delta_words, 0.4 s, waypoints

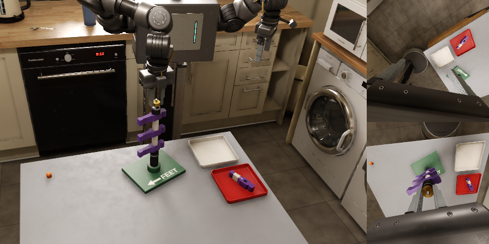R -44 718 1106, 0 100 0, 89 0 45, 25. L 352 622 1345, 0 100 0, -44 0 -90, 110. Camera 1050, 4 58 81, 100 -7 0

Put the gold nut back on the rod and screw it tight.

R right 1 down 1 cw 16 close 25 L right 0
